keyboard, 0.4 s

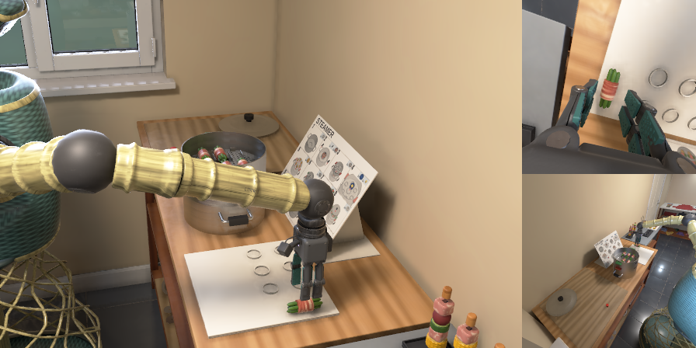R 130 841 1087, 0 100 0, -30 0 95, 48. Base. Camera 927, 1 45 89, 100 -3 0

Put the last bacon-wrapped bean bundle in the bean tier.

> d1 f7 s1
